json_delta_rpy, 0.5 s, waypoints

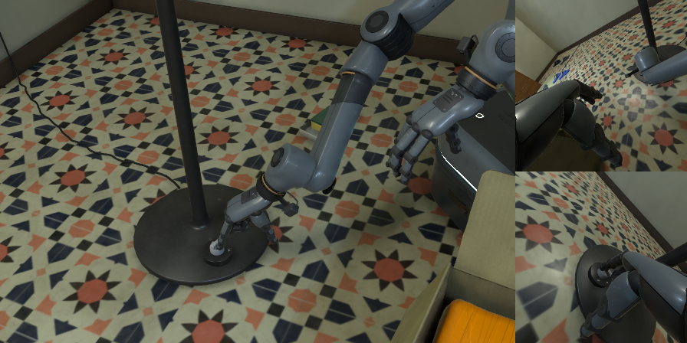R 694 -138 70, -1 0 -100, 94 -35 0, 71, tips 17 -13 122, 29 105 124, 6 44 75, -13 40 67. L 424 81 374, 0 0 -100, -100 0 0, 96, tips 17 13 122, 29 -106 123, 6 -107 125, -18 -107 121. Camera 937 753 1026, -23 -73 -64, -94 34 -6

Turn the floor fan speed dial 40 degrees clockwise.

{"right": {"position": {"x": -5.8, "y": -8.1, "z": 2.5}, "rotation": {"roll": -1.8, "pitch": 0.7, "yaw": 9.1}, "thumb": {"thumb_x": 0.7, "thumb_y": 0.3, "thumb_z": 0.5}, "index": {"index_x": 0.2, "index_y": 0.7, "index_z": -0.6}, "middle": {"middle_x": 0.0, "middle_y": 0.0, "middle_z": -0.1}, "ring": {"ring_x": 0.1, "ring_y": 0.0, "ring_z": -0.1}}}
